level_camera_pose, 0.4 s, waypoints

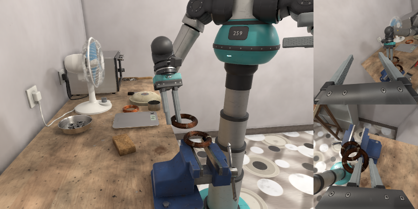R 46 261 534, 14 87 -47, -96 0 -27, 20. L 236 14 353, -94 7 34, 33 42 84, 80. Camera 447, -1 37 93, 100 2 0
R511565384514587453404500473020 L559504338406507534533542584080

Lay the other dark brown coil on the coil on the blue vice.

R521565375518587454406501465000
